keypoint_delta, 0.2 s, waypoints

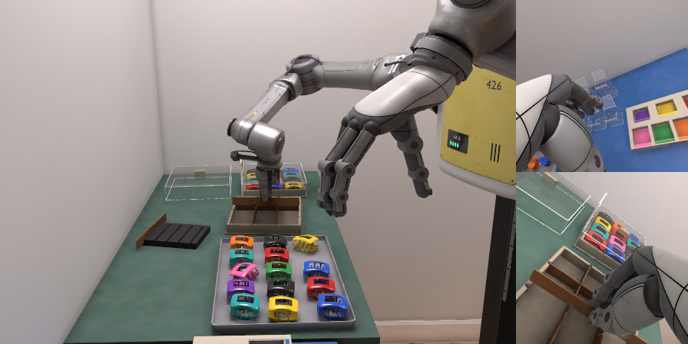R 11 498 1386, 0 100 8, 8 -8 99, 0, tips 17 44 134, 26 57 135, 7 58 134, -11 47 60. L 133 200 566, 0 100 0, 94 0 35, 104, tips 9 10 133, 25 -112 135, 7 -113 135, -11 -113 131. Base. Camera 566, -1 29 96, 100 2 0

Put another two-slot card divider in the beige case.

R500503500500500500500500500t499515494i498492497m499495498r500499500 L500500500 B500500500
